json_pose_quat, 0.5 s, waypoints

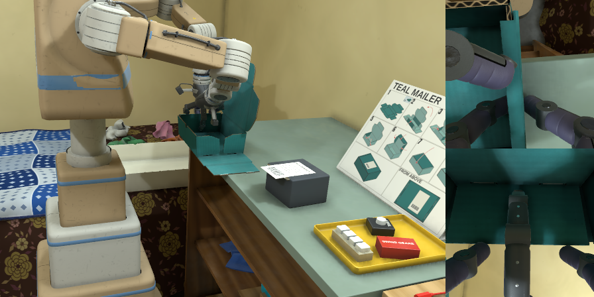R 385 147 903, 2 84 -55, -100 4 2, 66, tips 0 -36 145, 0 46 146. L 388 160 850, 0 0 -100, 4 100 0, 5, tips 0 10 144, 0 -11 146. Base. Camera -111 -1331 1336, 35 87 -34, 94 -35 5
{"right": {"position": [0.385, 0.147, 0.903], "rotation": [0.337, -0.607, 0.638, 0.335], "gripper": 0.066, "thumb": [0.000, -0.036, 0.145], "index": [0.000, 0.046, 0.146]}, "left": {"position": [0.388, 0.160, 0.850], "rotation": [0.002, 0.019, 1.000, 0.001], "gripper": 0.005, "thumb": [0.000, 0.010, 0.144], "index": [0.000, -0.011, 0.146]}, "base": [0.000, 0.000, 0.000]}

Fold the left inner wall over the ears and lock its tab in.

{"right": {"position": [0.388, 0.146, 0.925], "rotation": [0.333, -0.614, 0.640, 0.321], "gripper": 0.067, "thumb": [0.000, -0.043, 0.146], "index": [0.000, 0.042, 0.147]}, "left": {"position": [0.389, 0.160, 0.850], "rotation": [0.001, 0.020, 1.000, 0.000], "gripper": 0.012, "thumb": [0.000, 0.015, 0.144], "index": [0.000, -0.016, 0.146]}}
